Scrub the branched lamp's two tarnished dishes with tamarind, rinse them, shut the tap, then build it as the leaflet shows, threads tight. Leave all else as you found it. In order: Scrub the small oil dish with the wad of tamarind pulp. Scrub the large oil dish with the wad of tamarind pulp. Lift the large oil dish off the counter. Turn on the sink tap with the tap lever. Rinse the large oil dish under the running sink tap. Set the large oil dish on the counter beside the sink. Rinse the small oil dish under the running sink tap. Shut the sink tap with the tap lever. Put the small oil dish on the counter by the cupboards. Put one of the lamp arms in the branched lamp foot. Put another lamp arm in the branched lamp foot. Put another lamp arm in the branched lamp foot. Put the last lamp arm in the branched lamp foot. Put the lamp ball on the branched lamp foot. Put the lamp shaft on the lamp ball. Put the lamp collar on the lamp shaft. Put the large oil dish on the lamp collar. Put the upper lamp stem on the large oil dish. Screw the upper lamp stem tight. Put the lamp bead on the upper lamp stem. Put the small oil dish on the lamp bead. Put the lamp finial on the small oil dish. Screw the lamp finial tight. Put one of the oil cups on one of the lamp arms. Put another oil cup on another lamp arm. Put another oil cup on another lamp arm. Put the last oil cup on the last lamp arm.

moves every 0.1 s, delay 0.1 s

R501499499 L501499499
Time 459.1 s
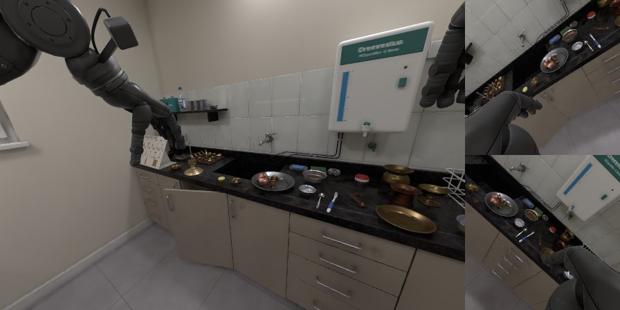C517 R559503293500600500542500591096t515488623i521606624m504606625r487607622l472604602e590500221 L457521331500600500458500409096t515512623i521394624m504394625r487393622l472396602e389513273 E526509

E490510
E465533
E434562
E411583
E408586
E429566
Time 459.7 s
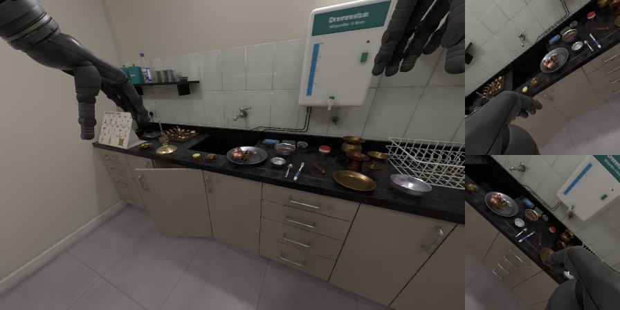C531 R541498307500600500518500598096t515488623i521606624m504606625r487607622l472604602e589495245 L433516318500600500482500402096t515512623i521394624m504394625r487393622l472396602e381507245 E511523

hold
hold
hold
hold
hold
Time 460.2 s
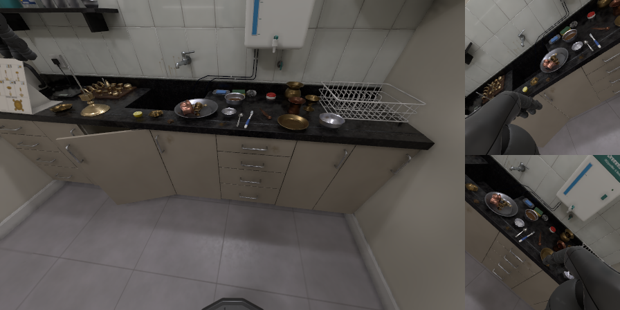C542 R524494315500600500499500600096t515488623i521606624m504606625r487607622l472604602e584491264 L416512305500600500501500400096t515512623i521394624m504394625r487393622l472396602e380503223 E500533

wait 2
L500499499
L498499498500499500500
L493499496501498500500
L488500494501497499500
L482502492501495499500e494508488
L478503491501494498500e494509485
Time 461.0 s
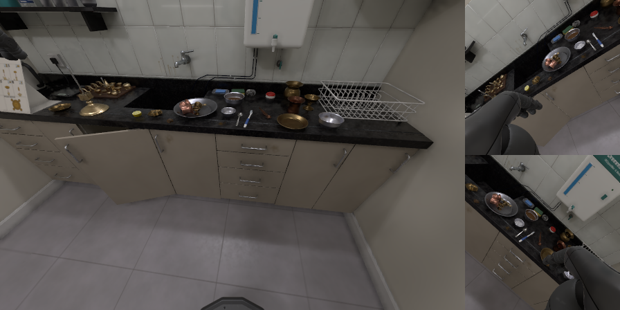C542 R524494315500600500499500600096t515488623i521606624m504606625r487607622l472604602e583491264 L413512303501600501504501400096t515512623i521394624m504394625r487393622l472396602e378506221 E500533

L474504489501493498500e492512483
L471507487501493498500e489516483
L469510486501492497500e488520482
L468513485501492496500e487524483
L468516485500492496500e487527484
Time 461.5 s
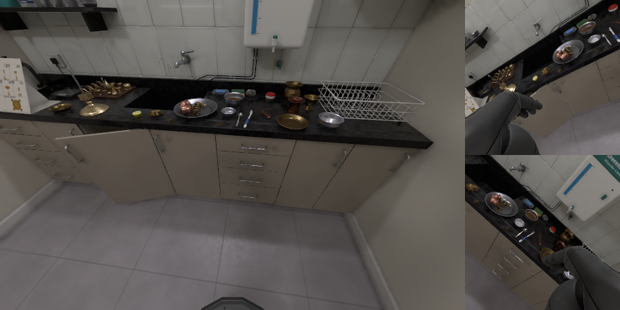C542 R524494315500600500499500600096t515488623i521606624m504606625r487607622l472604602e584491264 L399516298506600504517503401096t515512623i521394624m504394625r487393622l472396602e373514213 E500533

L469520486500493496500e486529486
L472523488500493495500e487531488
L476526491499495495500e487534493
L481528494499496495500e488535498
L486529498499498495500e488535502
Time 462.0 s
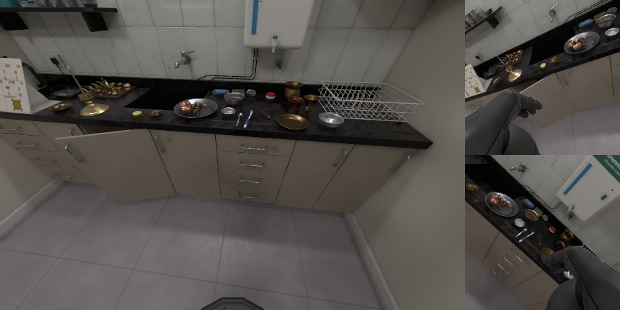C542 R525494315500600500499500600096t515488623i521606624m504606625r487607622l472604602e584491264 L385527292514599505527501404096t515512623i521394624m504394625r487393622l472396602e366531208 E500533

L492529501498499496500e489534506
L498528504498501497500e491532512
L504526508498502498500e492531516
L509524511498503499500e494526520
L513520513498505500500e495522523
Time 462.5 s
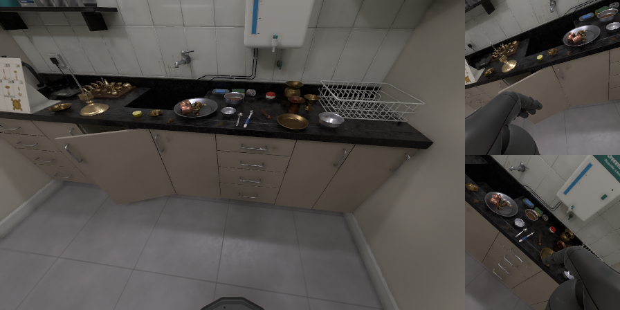C542 R525494315500600500499500600096t515488623i521606624m504606625r487607622l472604602e584491264 L383541293521598503527497404096t515512623i521394624m504394625r487393622l472396602e362546214 E500533

L517517514499506501500e496518525
L520512515500506502500e497514527
L521508515500506504500e499510528
L522506514499506505500e500507529
Re500499500 L522502513500506506500e501502526
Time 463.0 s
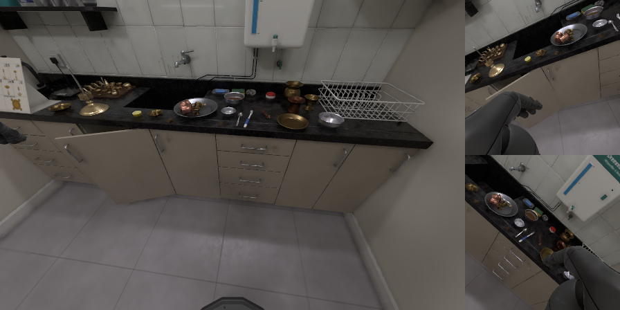C542 R525494315500600500499500600096t515488623i521606624m504606625r487607622l472604602e584491264 L391549300517598499518496402096t515512623i521394624m504394625r487393622l472396602e361553227 E500533

L521500511501505506500e502499523
Re498500500 L519498509501504507500e503496519
L519498508501504507500e503496519
L516496506501504506500e502494516
L514496505501503505500e502494513
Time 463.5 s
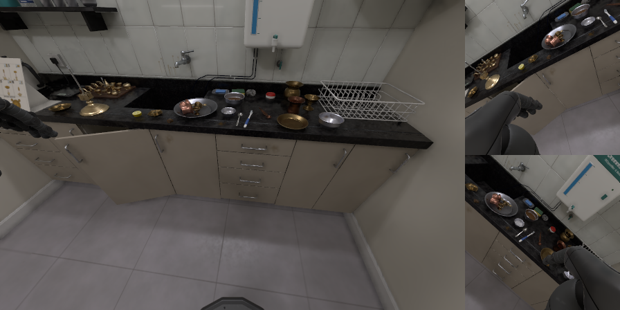C542 R525494315500600500499500600096t515488623i521606624m504606625r487607622l472604602e584491263 L399549306506600499510498401096t515512623i521394624m504394625r487393622l472396602e362551237 E500533

L511497503501502504500e501494509
L509497502501502504500e501495507
L505498501
L503497501
L502499500
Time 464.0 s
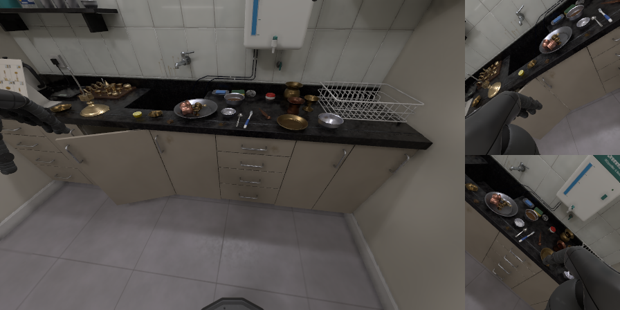C542 R524495315500600500499500600096t515488623i521606624m504606625r487607622l472604602e584491264 L403549308500600500507500400096t515512623i521394624m504394625r487393622l472396602e363550240 E500533

hold
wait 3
L502498498
L502497498
hold
hold
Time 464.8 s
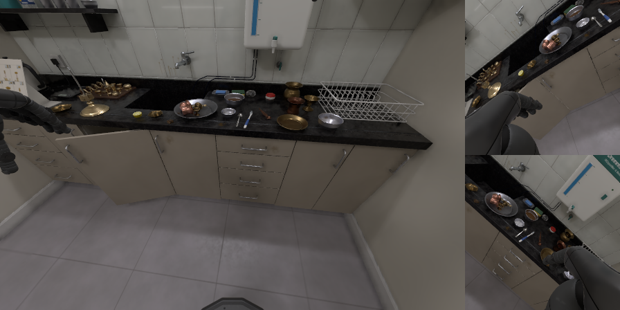C542 R525495315500600500499500600096t515488623i521606624m504606625r487607622l472604602e584491264 L403548308501600500507500400096t515512623i521394624m504394625r487393622l472396602e363550241 E500533

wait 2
R500500499500500502500
R498502500499500504500
R495504501499500508500
R492505502498499512500
R489506501497499516500
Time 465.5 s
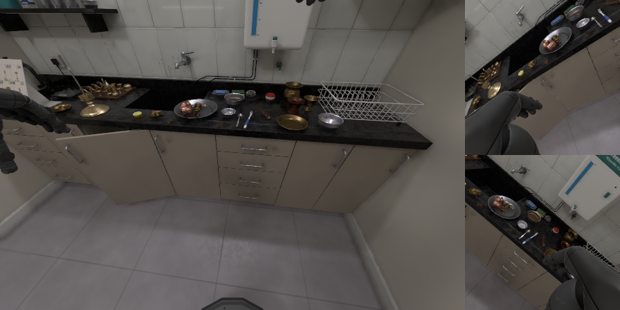C542 R522496316491600499498501600096t515488623i521606624m504606625r487607622l472604602e586493265 L403548308501600500507500400096t515512623i521394624m504394625r487393622l472396602e363550241 E500533

R487506501495500519500
R485505499494501523500
R484503498492501526500
R483501496490501530500
R484498493486502533500
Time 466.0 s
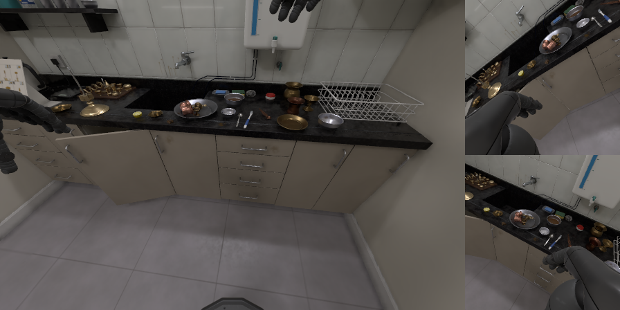C542 R512498315454588488497512599096t515488623i521606624m504606625r487607622l472604602e593501270 L403548308501600500507500400096t515512623i521394624m504394625r487393622l472396602e363550241 E500533

R486494491483504536500
R489489489479505539500
R493483488476505541500 L501499499
R500478487471505542500
R508473487467505543500e526538502
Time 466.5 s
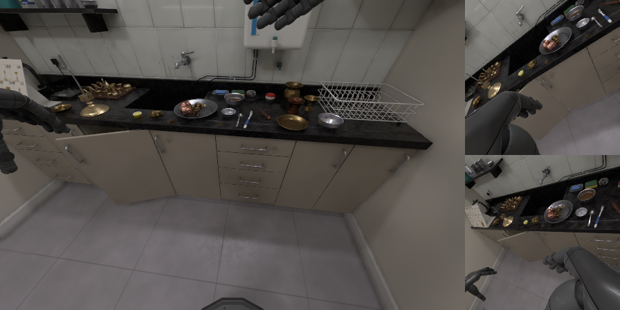C542 R505490310411534470486543589096t515488623i521606624m504606625r487607622l472604602e605515273 L403548308501600500507500400096t515512623i521394624m504394625r487393622l472396602e363550240 E500533

R516470488463504544500e527540499 Le500499500
R525468491460503544500e527540495
R534467493457502544500e527539490
R542470496453500544500e528541485
R549474500451498544500e526540482
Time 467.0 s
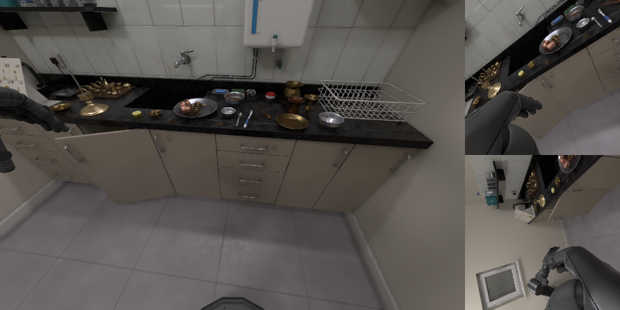C542 R517471306417448483447569548096t515488623i521606624m504606625r487607622l472604602e618533269 L403548307501600500507500400096t515512623i521394624m504394625r487393622l472396602e362549240 E500533

R555479503449496544500e526536476
R557487505449493544500e523535471
R558494507449491544500e521531468
R558502508450490544500e519526464
R556511509451489544500e517524461
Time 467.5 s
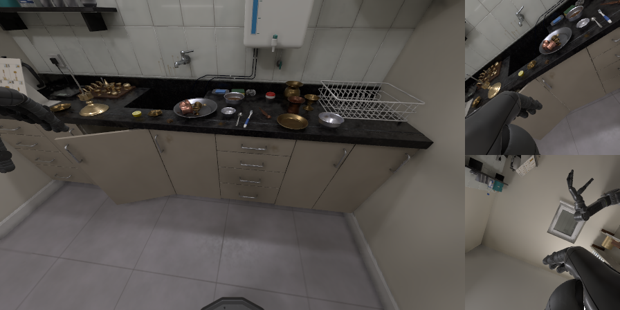C542 R547465312471415544405529491096t515488623i521606624m504606625r487607622l472604602e629549255 L403548307501600500507500400096t515512623i521394624m504394625r487393622l472396602e362549240 E500533

R552519510452489545500
R548527512453489546500
R543535514455490546500
R537541516459492544500
R531544518463495540500
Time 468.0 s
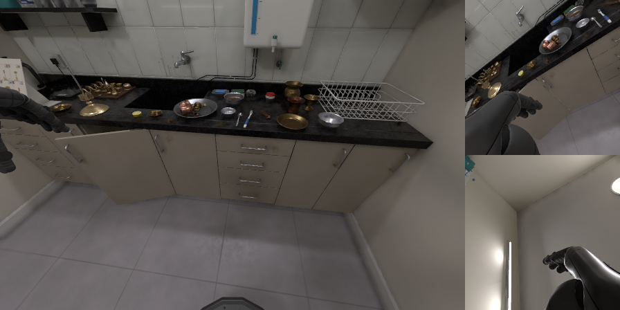C542 R571481321507466594419444485096t515488623i521606624m504606625r487607622l472604602e635555236 L403548307501600500507500400096t515512623i521394624m504394625r487393622l472396602e362549240 E500533

R525544518468498534500
R521544518472500529500
R518543518475502524500
R516542517478503521500
R514540515480503519500e499494492
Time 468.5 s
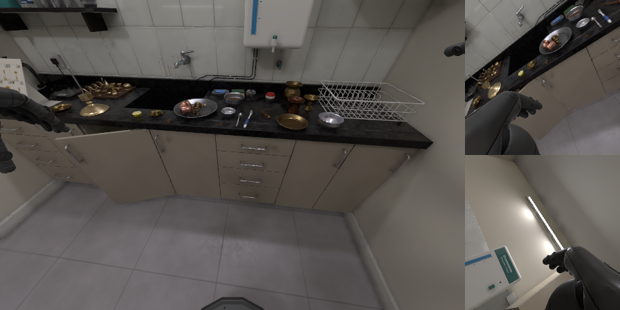C542 R581504330511517598455413520096t515488623i521606624m504606625r487607622l472604602e636552227 L403548307500600500507500400096t515512623i521394624m504394625r487393622l472396602e362549240 E500533

R512538513481503517500
R510536511482504515500
R509535509483504514500
R507533508485504513500
R506531506486505512500
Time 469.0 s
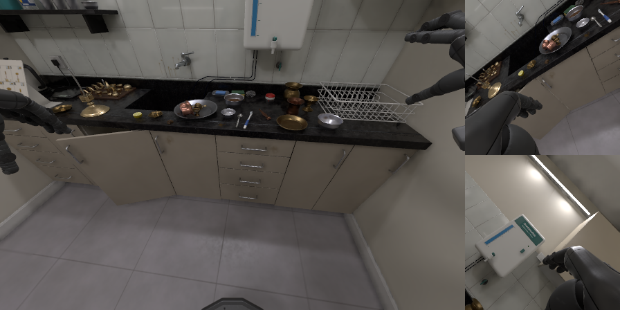C542 R586525335508547588479415548096t515488623i521606624m504606625r487607622l472604602e636552226 L403549308500600500507500400096t515512623i521394624m504394625r487393622l472396602e362550240 E500533

R504529504487505511500
R503526503488504510500e499504507
R503523503489504509500e500506507
R502520502491504507500e500507507
R502516501492503506500e499506506
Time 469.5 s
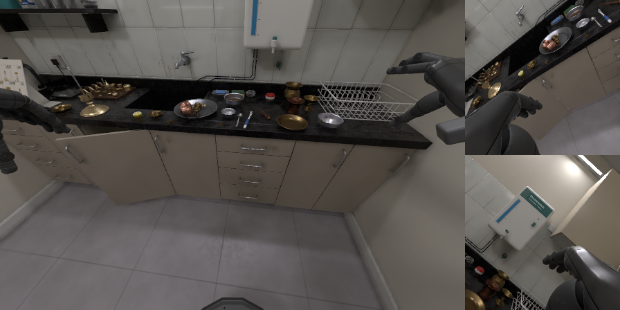C542 R588537336505564576497424565096t515488623i521606624m504606625r487607622l472604602e636554229 L403548308500600500507500400096t515512623i521394624m504394625r487393622l472396602e362549240 E500533

R501513500494502505500
R501510500495502504500
R500508499496502502500
R500505500
hold
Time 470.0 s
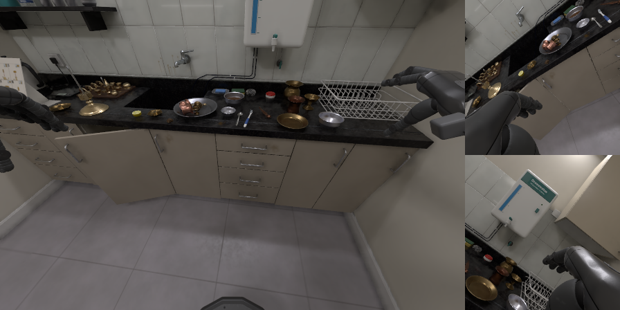C542 R588542336504571571503429570096t515488623i521606624m504606625r487607622l472604602e635554230 L403547307500600500507500400096t515512623i521394624m504394625r487393622l472396602e362549240 E500533

R500500500500500501500
Re499503503
hold
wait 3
R500498499
hold
